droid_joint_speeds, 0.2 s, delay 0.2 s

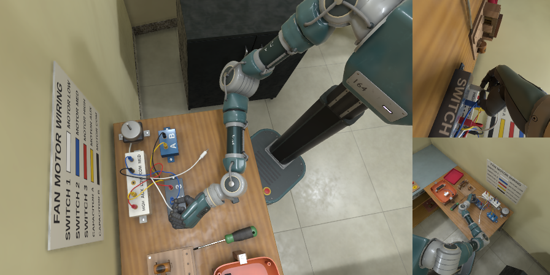R joints 24 20 -55 86 -40 -61 16, 604 -106 64, 54 -70 -47, 81 58 7, 0, tips 14 38 104, 19 56 108, 7 44 69, -10 41 61, -21 40 55. Torso joints 823. Base. Camera 578 -34 865, -25 -22 -94, -77 64 6

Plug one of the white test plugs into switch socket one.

[0.00, 0.02, 0.02, 0.11, 0.05, -0.06, -0.09, 1.00, 0.008, 0.076, -0.055, 0.012, -0.070, -0.060, 0.000, 0.005, -0.009, -0.005, 0.006, -0.011, 0.001, 0.003, -0.005, 0.000, 0.000, 0.000, 0.00]
